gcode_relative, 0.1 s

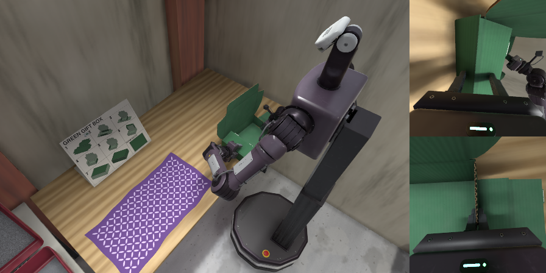R 339 -265 798, 41 -3 -91, -6 -100 0, 4. L 339 27 857, -8 -79 -61, -6 -61 79, 56. Base. Camera -83 854 2073, 40 -50 -77, -77 -64 1

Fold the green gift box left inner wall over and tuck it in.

T1 G91 G1 X0.0 Y0.0 Z0.0 A0.0 B0.0 C0.0 S4.5
T2 G91 G1 X-0.8 Y-0.5 Z0.3 A2.0 B-0.5 C0.0 S55.3
